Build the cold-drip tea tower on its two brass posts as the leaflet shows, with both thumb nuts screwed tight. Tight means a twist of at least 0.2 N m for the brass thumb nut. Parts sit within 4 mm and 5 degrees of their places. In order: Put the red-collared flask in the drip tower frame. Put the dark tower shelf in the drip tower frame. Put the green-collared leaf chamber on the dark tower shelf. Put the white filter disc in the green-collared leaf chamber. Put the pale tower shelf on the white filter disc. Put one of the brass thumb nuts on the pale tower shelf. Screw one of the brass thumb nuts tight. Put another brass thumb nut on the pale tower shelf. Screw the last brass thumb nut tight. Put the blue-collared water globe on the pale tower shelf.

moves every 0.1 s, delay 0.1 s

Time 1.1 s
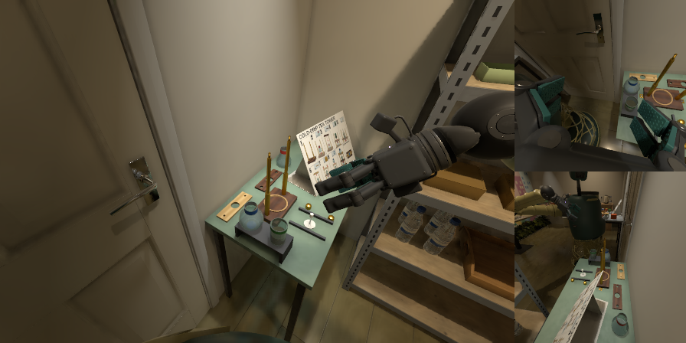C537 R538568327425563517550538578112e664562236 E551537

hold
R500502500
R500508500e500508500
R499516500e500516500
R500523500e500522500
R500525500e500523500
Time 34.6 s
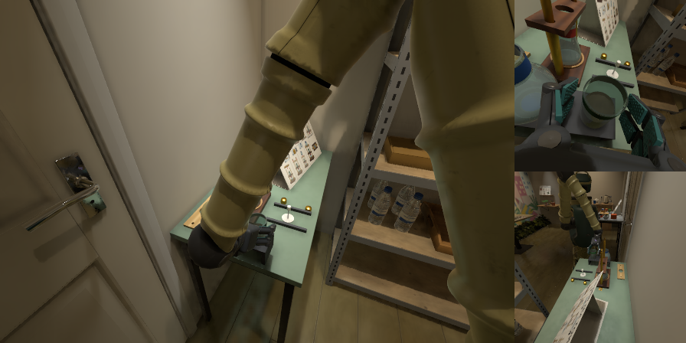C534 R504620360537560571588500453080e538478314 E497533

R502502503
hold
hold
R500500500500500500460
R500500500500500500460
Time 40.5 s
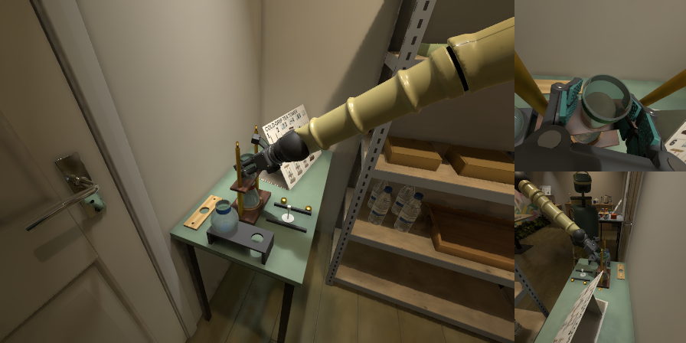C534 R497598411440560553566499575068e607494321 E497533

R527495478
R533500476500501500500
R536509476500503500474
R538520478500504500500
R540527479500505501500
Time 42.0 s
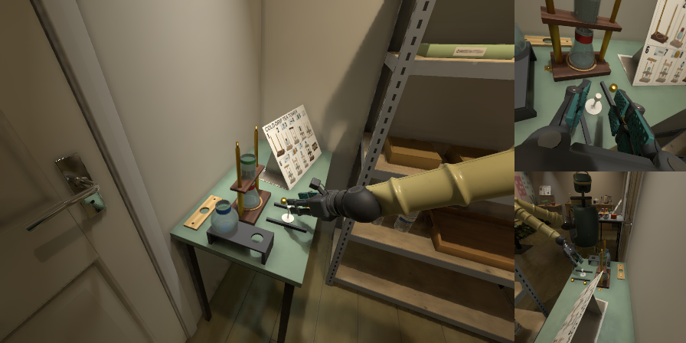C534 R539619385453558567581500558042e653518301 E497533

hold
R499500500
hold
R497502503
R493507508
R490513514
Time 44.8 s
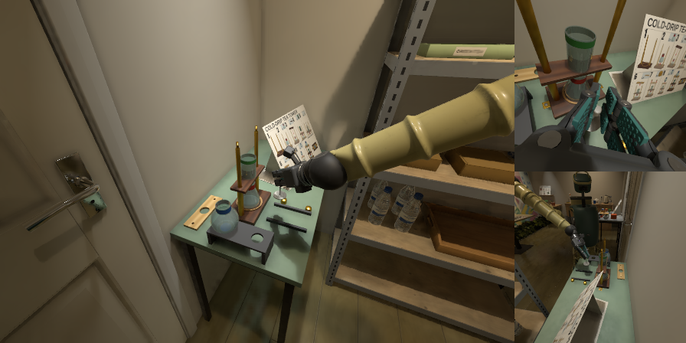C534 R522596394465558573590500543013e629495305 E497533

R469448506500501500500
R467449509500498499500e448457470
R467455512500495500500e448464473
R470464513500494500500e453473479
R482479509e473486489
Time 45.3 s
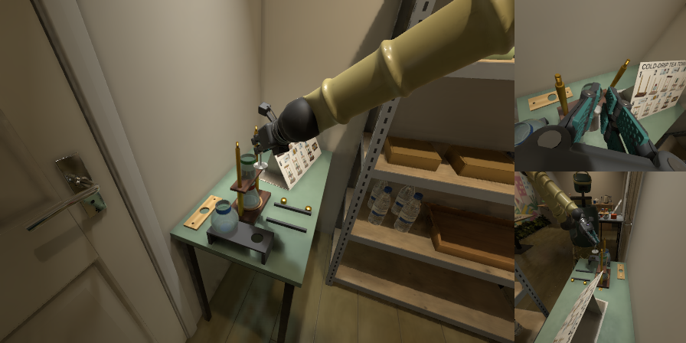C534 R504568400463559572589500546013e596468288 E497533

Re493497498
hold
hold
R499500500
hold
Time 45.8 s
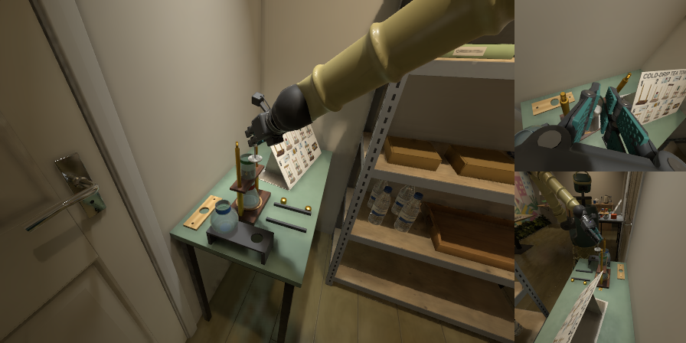C534 R502566401462558572588500547013e594467287 E497533

hold
hold
R496501506
R492502514e490502511
R488504521e485503517
R486505523e485505521
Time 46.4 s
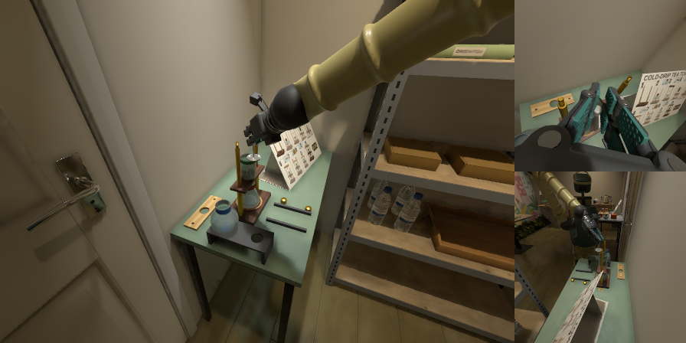C534 R501566404462558572588500547013e591467290 E497533

R489507518e493508521
R494509511e503510519
R498508505e509510515
R499506501e509507510
Re505504505
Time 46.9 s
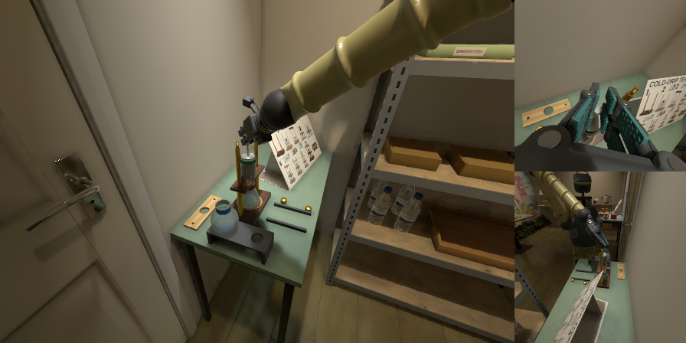C534 R496570412462558572588500547013e588471299 E497533

Re502501501
Re500500499
Re500500499
Re500500500
R500500500e500500500
hold
R500505500
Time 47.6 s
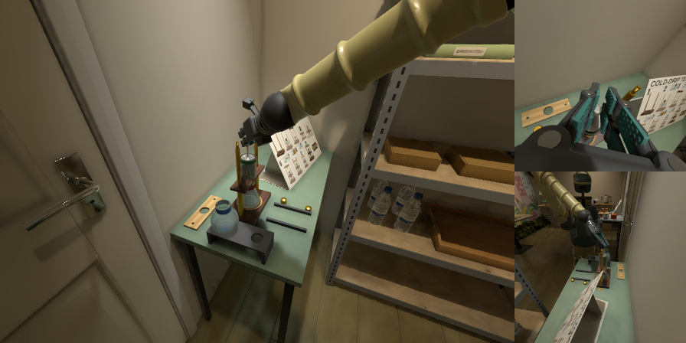C534 R496571412462558572588500547013e589472300 E497533

R499510500
R500516500
R500519500
R500515500
R500510499
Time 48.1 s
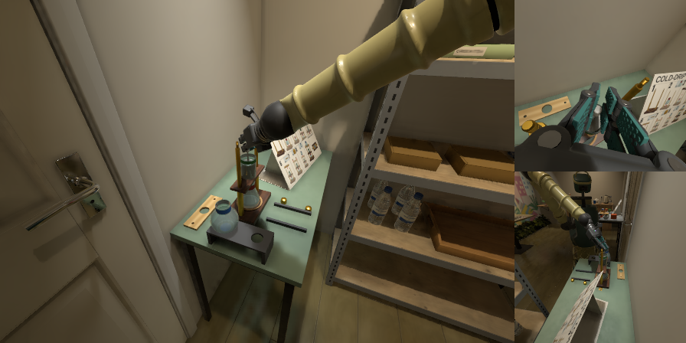C534 R496577412462558572589500547013e594477307 E497533

hold
R499501500
hold
hold
R500500500501500500517
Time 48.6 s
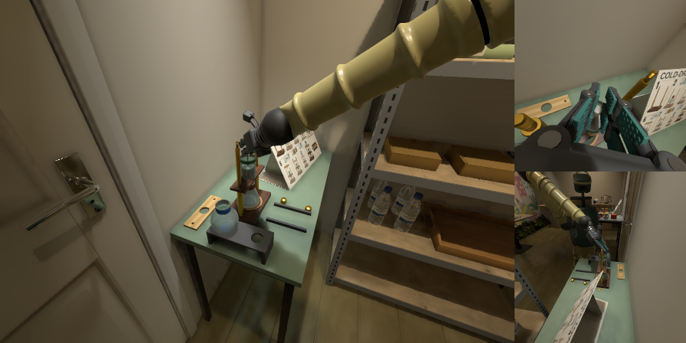C534 R496580412462558572588500547013e595479309 E497533

hold
hold
hold
hold
hold
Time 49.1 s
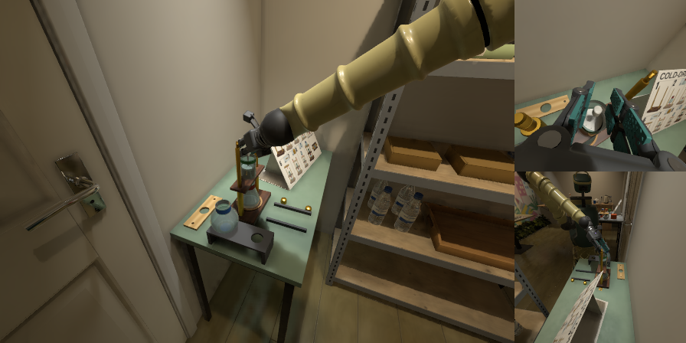C534 R496580412462558572588499547030e596480310 E497533

R503496494
R506492487
R512489477500501500500
R517491468500503500500
R521500460500508500500e517493475
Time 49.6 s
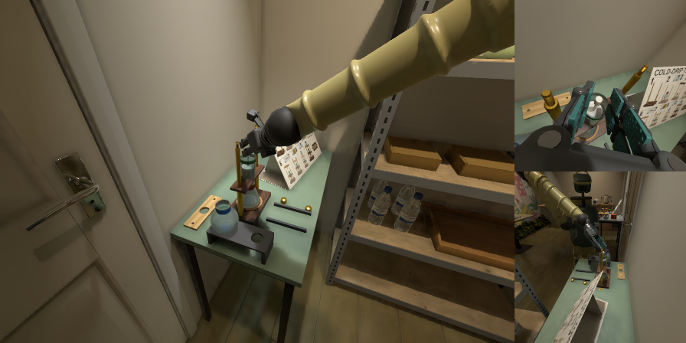C534 R500577405463558573589499546030e600477304 E497533

R520511457500512500540e513496483
R510517460500513500500e500498495
R496520466500512500500e483496506
R475520476501509500500e460493517
R457517486501507500500
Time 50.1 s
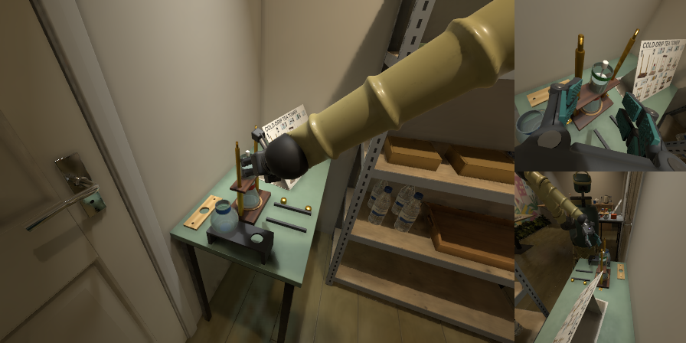C534 R504583384478557579596500527070e603475298 E497533

R447516491500505500500
R443515492500504500500
R443515493500504500500e429500518
R443515493500504500500e429503514
R445517494500505500500e432508513
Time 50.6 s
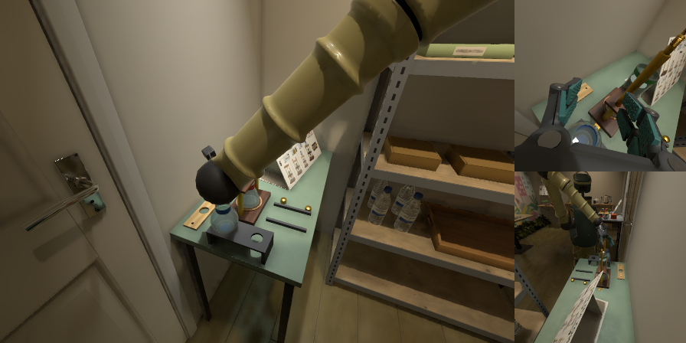C534 R475592380486556581598500517070e568474310 E497533

R451521497500508500500e433513513
R459528500501511500500e432519513
R466534502501515500500e432525514
R476541506501519501500e434531516
R484545508501521501500e440538519
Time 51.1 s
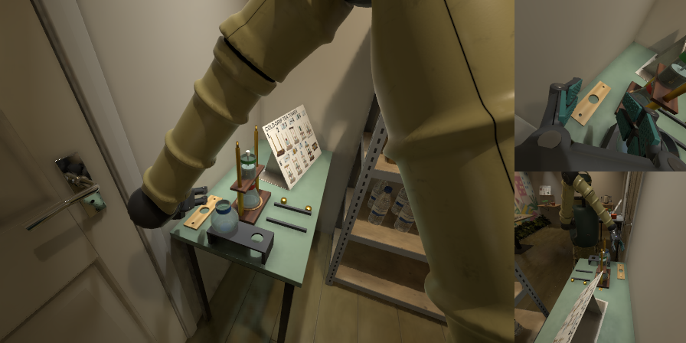C534 R451609380507555583600500491070e523486319 E497533

R489542508501519500500e461544530
R492534506501516500500e482547539
R496523505500511500500e494538532
R498514503500507500500e498524520
R499505501e499512509
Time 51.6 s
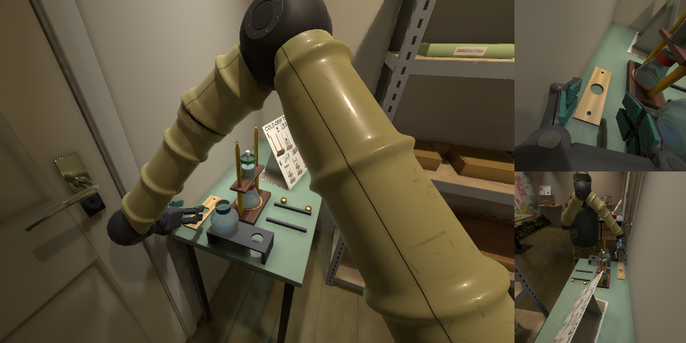C534 R447625383529555578594500465070e512506334 E497533

hold
hold
hold
R500500500500500500500
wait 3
R499508506e504514513
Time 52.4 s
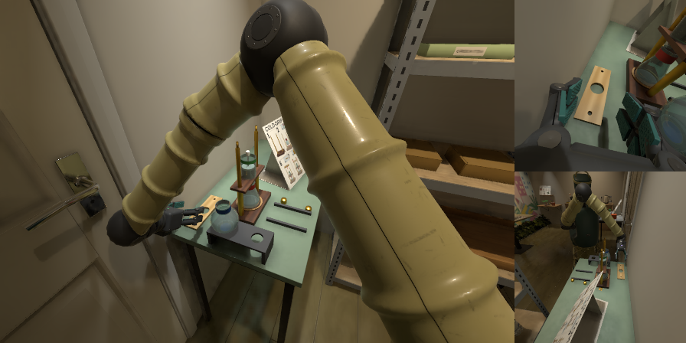C534 R447626383530555578594500465070e512507335 E497533

R498517512e509528525
R501524514e512535529
R503524510e511534526
R503518507e506523516
R502512505e501512507
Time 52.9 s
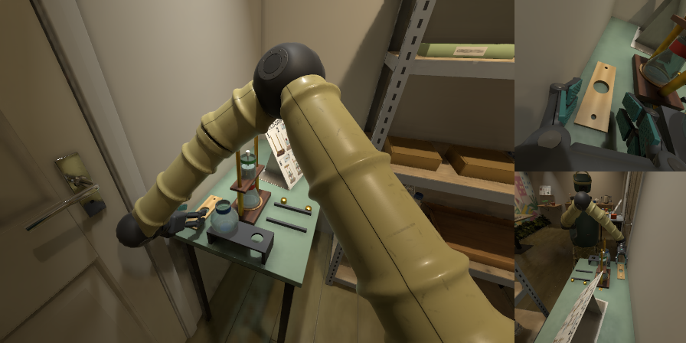C534 R447635388530555578594499465070e517520346 E497533

R500506502
hold
hold
R500499499500500500460
R500499499500500500460
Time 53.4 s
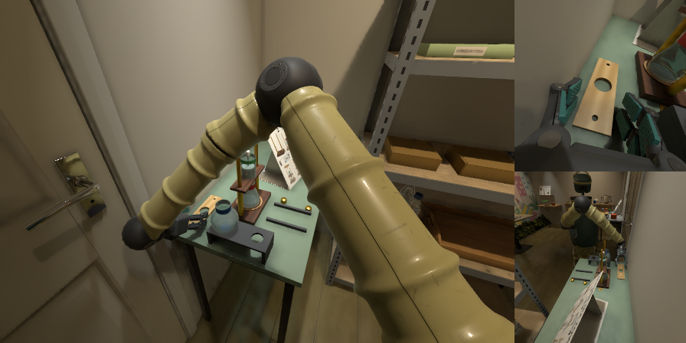C534 R448638390530555578594500465070e517524348 E497533

R500500500500500500460
R500500500500500500460
R500500500500500500490
R500500500500500500490
R500500500500500500490
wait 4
R500490500
R501479501
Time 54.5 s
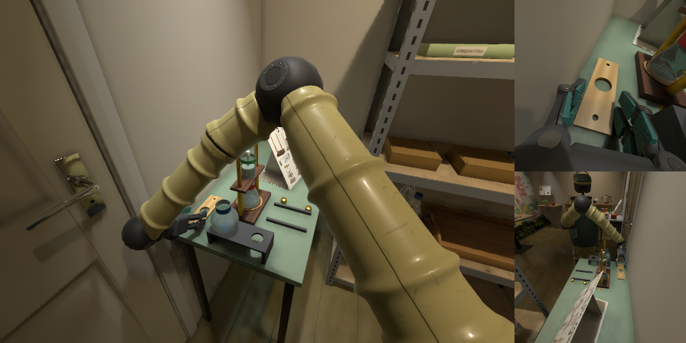C534 R448636390530555578594500465057e518522348 E497533

R506464504500499500500
R512454508500497500500
R517447511500495500500
R520445512501495500500
R520445512501495500500
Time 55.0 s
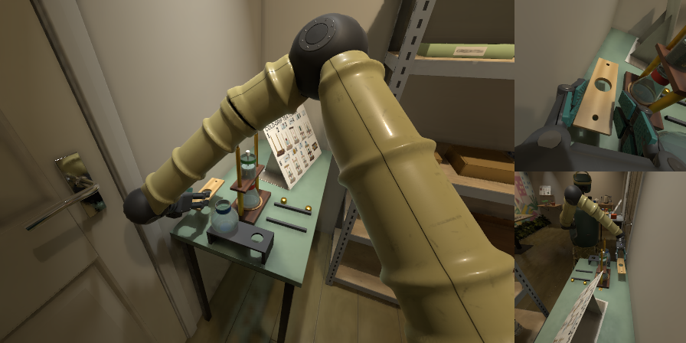C534 R455612394524555580596500471057e535506343 E497533

R520445513500495499500
R520445513500494499500
R520445513500494500500
R520445513501495500500
R520445513501495500500
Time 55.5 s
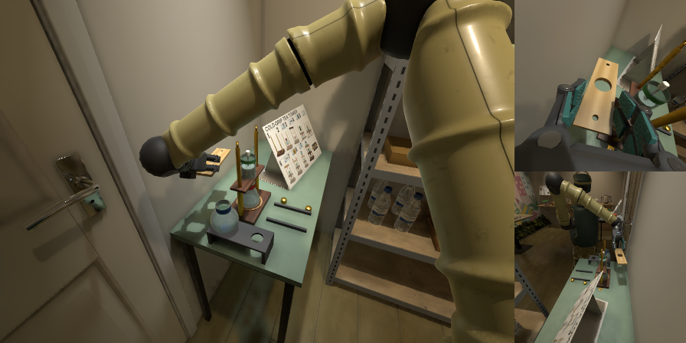C534 R465585400516555582598500480057e555495336 E497533

R520446512500496500500
R524448510500498500500
R533455506501504500500
R541465501501512500500
R543483495500516500500
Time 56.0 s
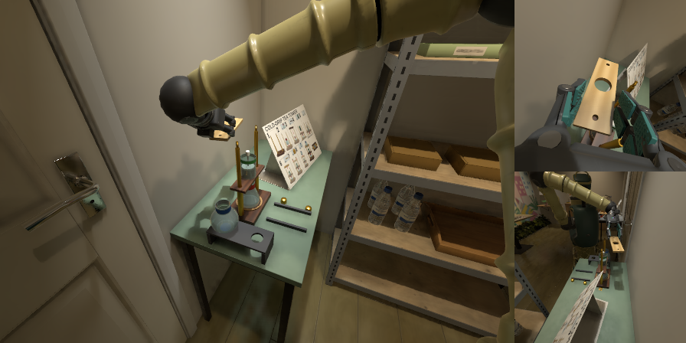C534 R480558405516555582598500481057e576486325 E497533

R538497493500515499500
R523502495501510499500
R508502498
hold
hold
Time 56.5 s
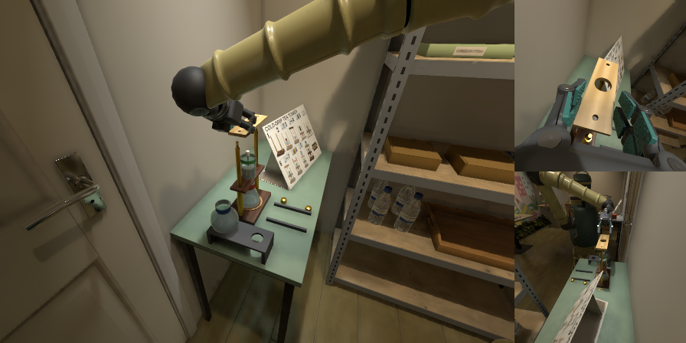C534 R493556403530554578593500464057e581482320 E497533

R500500500
hold
hold
R498502496
R497504492499500500500
R496506489
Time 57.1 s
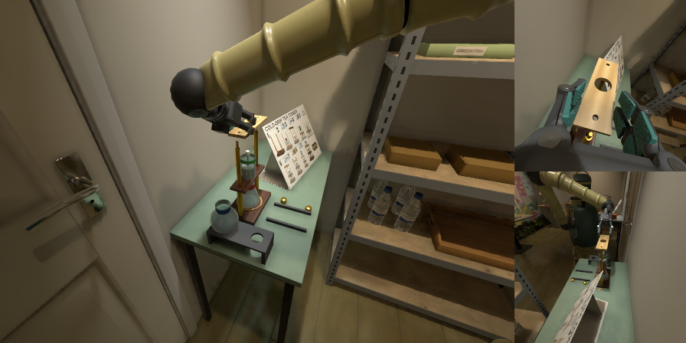C534 R492556402530555578593500464057e580482320 E497533

R496508488499499500500
R497509492
R499508496
hold
hold
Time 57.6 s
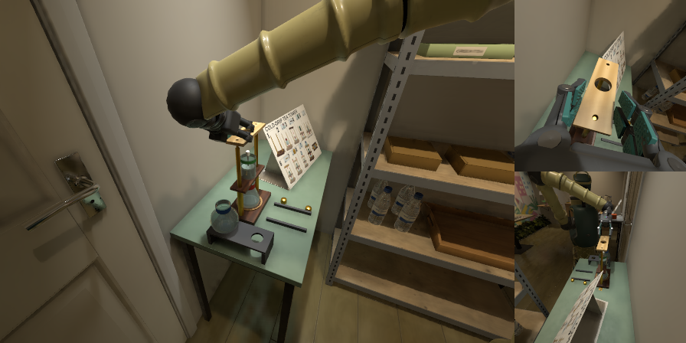C534 R491561397530556578594499465057e579482320 E497533

hold
hold
hold
R499503501
R498506501500499500500
R500505501
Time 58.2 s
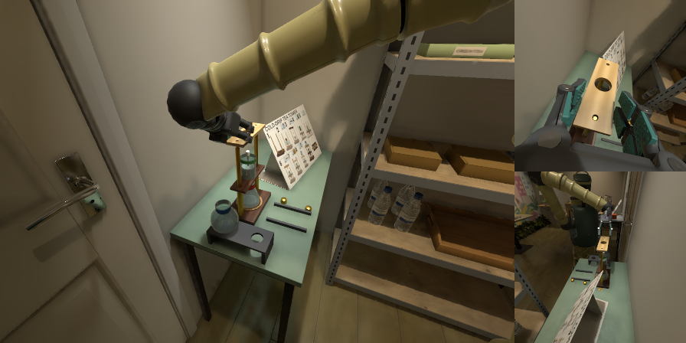C534 R491561398530556578594499465057e579483321 E497533

R501502500500500500500
hold
R501503499500501499500
hold
R499503499500499500500
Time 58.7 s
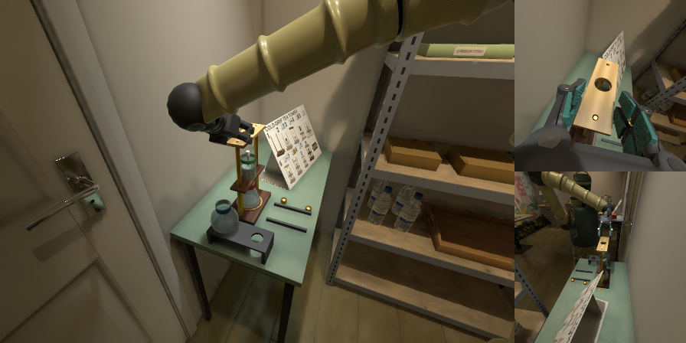C534 R491562398531555578593499464057e579483321 E497533

R499501500
R499500501500499500500
R500500502
R501501501500500500500
R501503500
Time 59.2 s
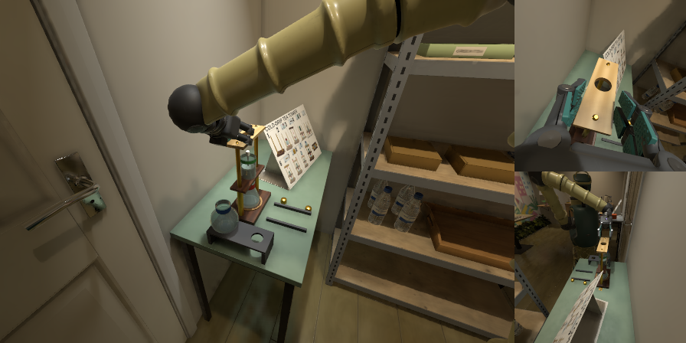C534 R491563398530555578593499464057e579483321 E497533

R500505500
R499504500
hold
hold
R500501500500500500512
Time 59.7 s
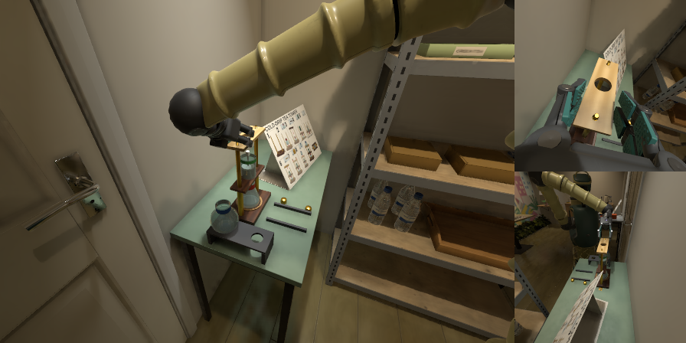C534 R491564398530555578593499465057e578483322 E497533

hold
hold
hold
hold
hold
R498493496
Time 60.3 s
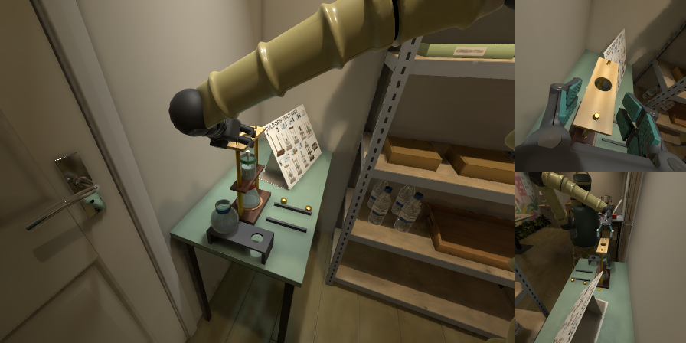C534 R491565398530555578593499465069e578484322 E497533

R498486491
R501479486498500501500
R508478485494499502500
R526485488487498504500
R543497493482498506475
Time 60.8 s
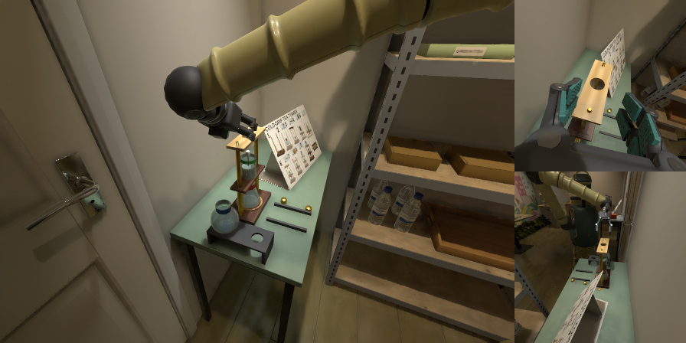C533 R496555391527563572594499466069e589482316 E497533

R549511498481499507500
R546523501483500507500
R538536503486502505500
R533545505489504503500
R530550507491504503500
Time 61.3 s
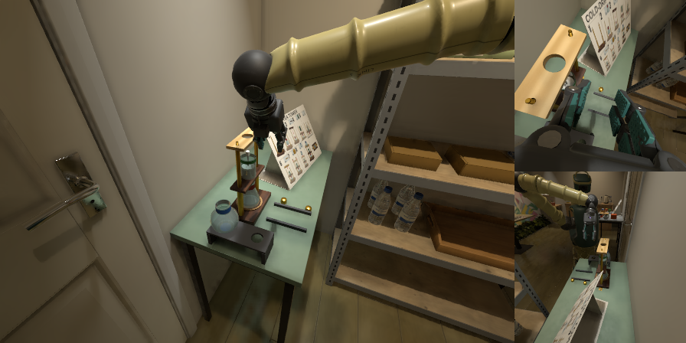C534 R516567391519583553594500466044e612492317 E497533

R529551507492504503500
R530551506492504503500
R529550506492504504500e524531511
R529551506492504504500e524533511
R529551507492504504500e522532509
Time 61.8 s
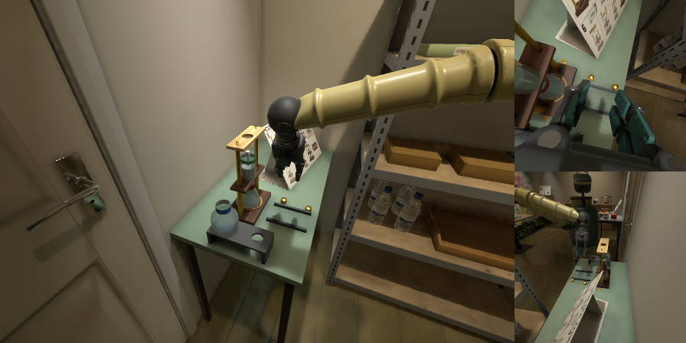C534 R533596395517591538591500459044e625508323 E497533

R528550506489503505500e522533507
R527548505486502506500e524536506
R526546504483501508500
R524542503482501509500
R517530502485501508500
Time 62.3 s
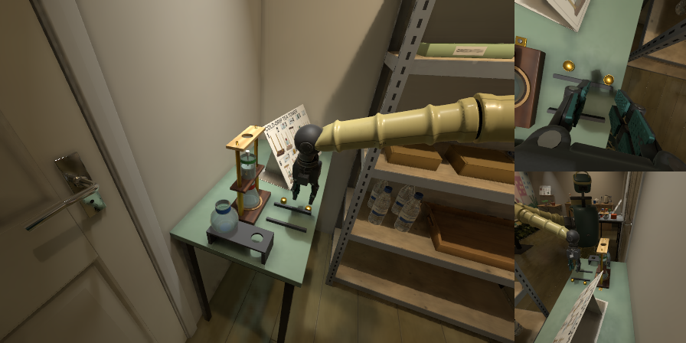C534 R548622398507599512589499455044e637526327 E497533

R510518501490500505500
R504508500
R501502500499500501500
R500499499
hold
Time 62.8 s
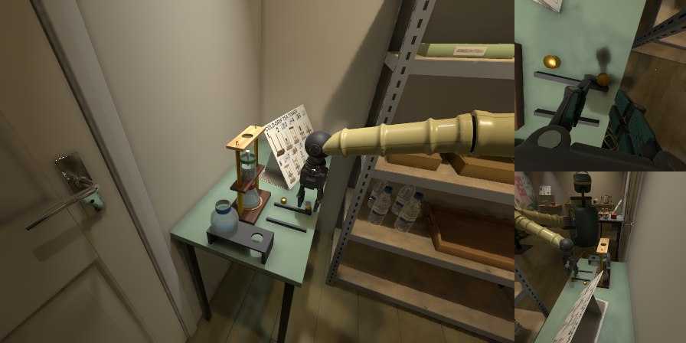C534 R552630398500600500589500454044e642535328 E497533

hold
hold
hold
R502502505
R504505510
R507509516
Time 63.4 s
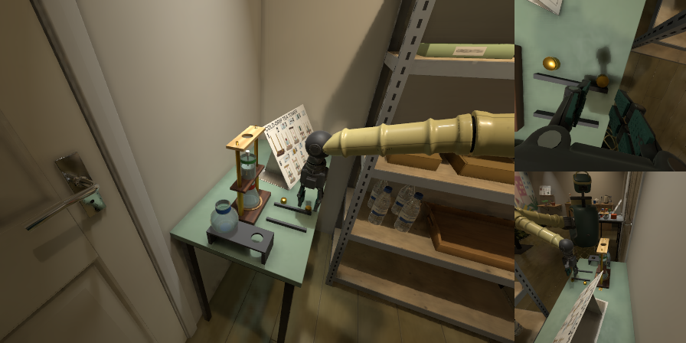C534 R553630400500600500589500455044e642536328 E497533

R509511520
R507513517
R504514511
R502514505
R501513501
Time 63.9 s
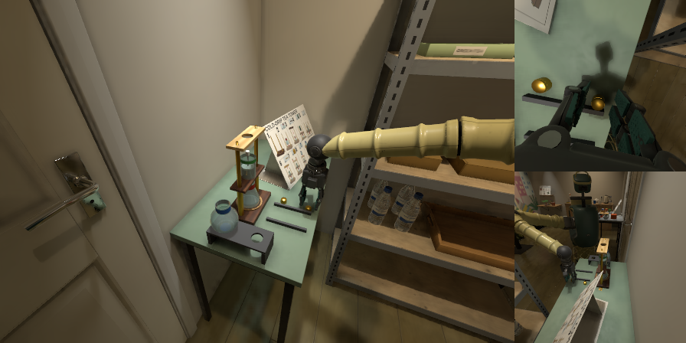C534 R556637407500600499589500454044e640539332 E497533

R500509500
R499506499
hold
hold
hold
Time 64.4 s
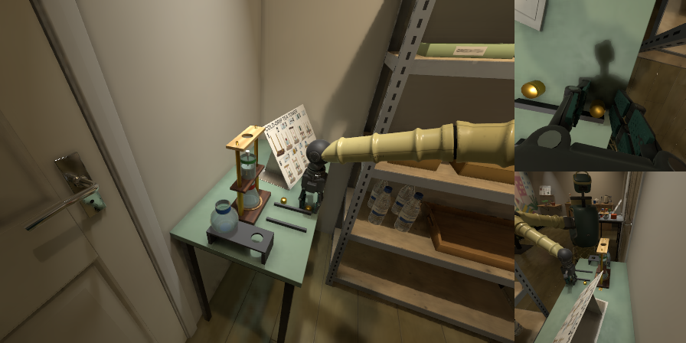C534 R556641407500600500589500454044e640541333 E497533

R500500500500500500460
R500500500500500500460
R500499500500500500460
hold
R499499500
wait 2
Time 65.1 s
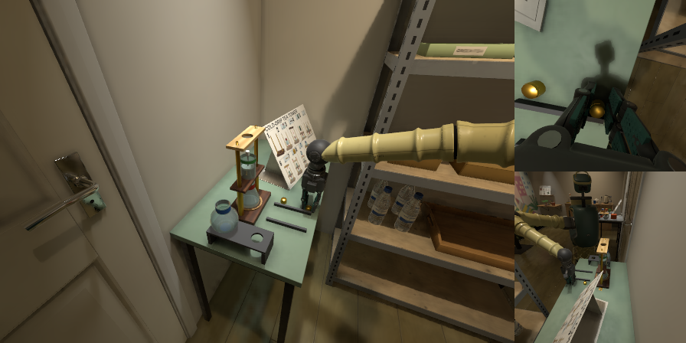C534 R556641407500600500589500454025e640541333 E497533

hold
R500490500
R499479501500497500500
R495467506500486500500e499493498
R490458512500474499500e494492502
R486454518500464499500
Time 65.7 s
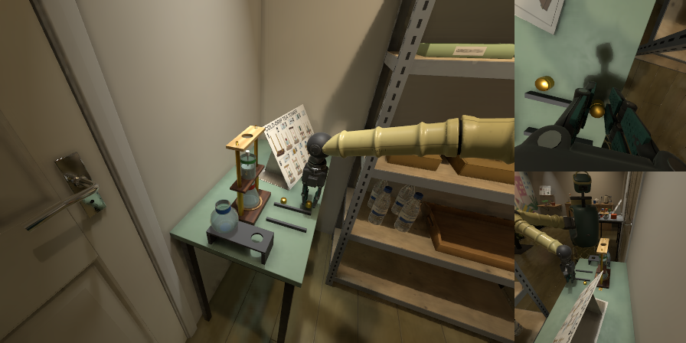C534 R555633409500600500593500463025e640539332 E497533

R484453520500458500500
R482454521500456500500
R481455520500455499500
R479455518500454499500
R477455516500454500500
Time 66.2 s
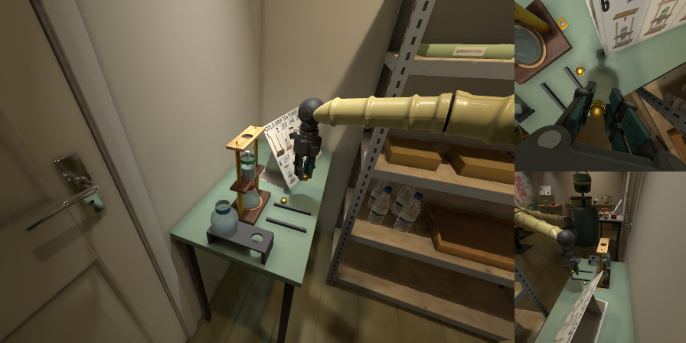C534 R547608419500600500592500539025e631534336 E497533

R475456514500453500500
R474457513500453499500e476496513
R472457512500453499500
R471458511500453500500
R471458511500453500500
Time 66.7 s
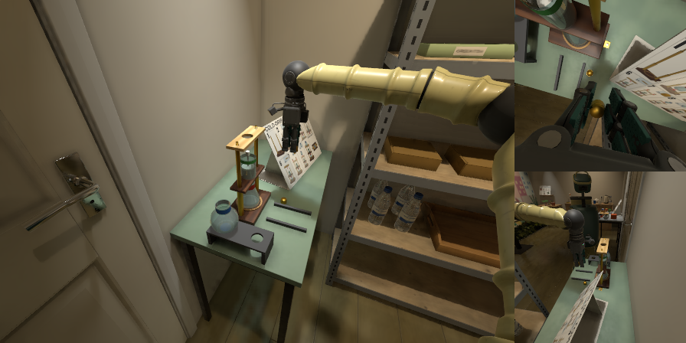C534 R533583427500600500528500596025e618530343 E497533

R471458511501453500500
R471458512501453500500
R471461510500453499500
R468474501500453499500
R466489492501455500500
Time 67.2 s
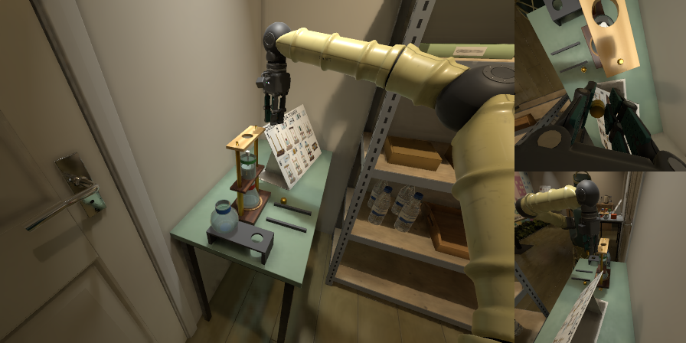C534 R518560433500600500442500582025e600526350 E497533

R471500487501464500500
R479505487500474500500
R489504493500486500500
R497502498
hold
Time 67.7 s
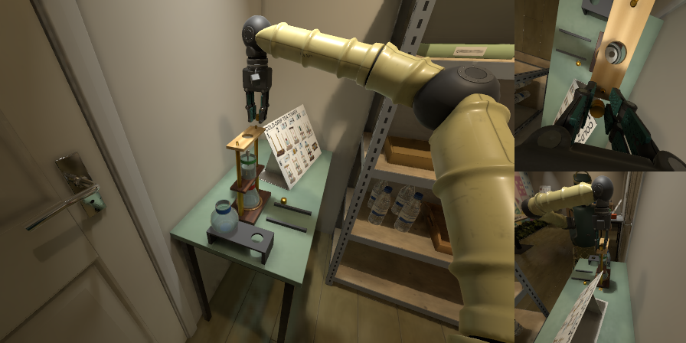C534 R505559429500600501407500536025e593527352 E497533

hold
hold
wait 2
R497501495
R495503491
R494505488
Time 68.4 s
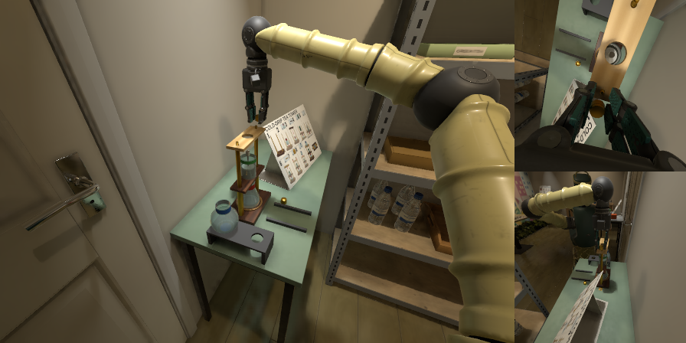C534 R504559428500600500407500536025e594527352 E497533

R494507488
R496508493
R498506498
R499503500
hold
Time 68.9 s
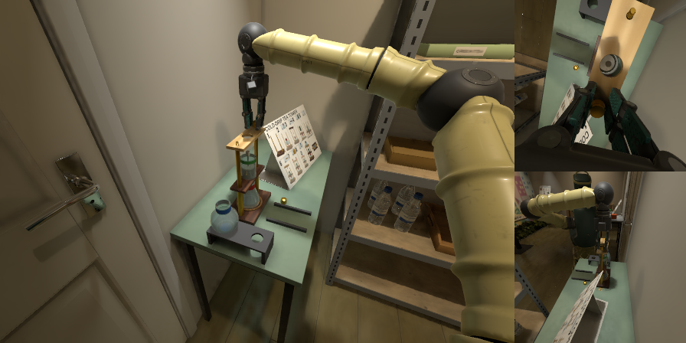C534 R502563424500600500407500536025e595528352 E497533

hold
hold
R500502499
R500504500500504500500
R497503501500522500500
R495502503500541500500
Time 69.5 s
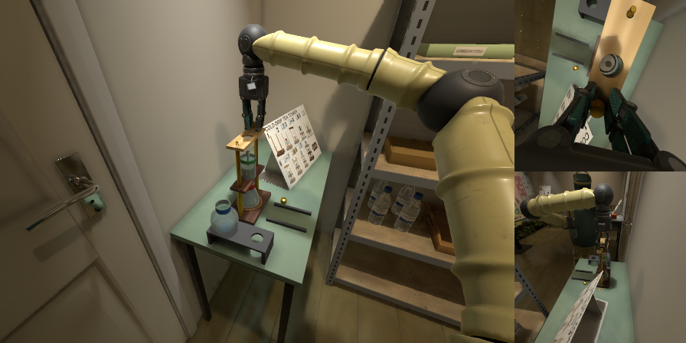C534 R502564424500600500408500538025e596528352 E497533

R494502504500551500500
R495502506500555501500
R496502506500556501500
R498502507500555501500
R500502507500555500500
